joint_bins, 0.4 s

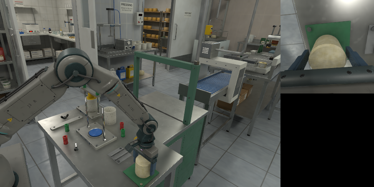R joints 17 47 3 94 -2 39 -22, 592 -139 46, 0 2 -100, -15 99 2, 92. Torso joints 534. Base. Camera 196 -613 663, 55 73 -40, 81 -59 4

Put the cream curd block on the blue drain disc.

128 128 128 128 128 128 128 199 128 128 128 128
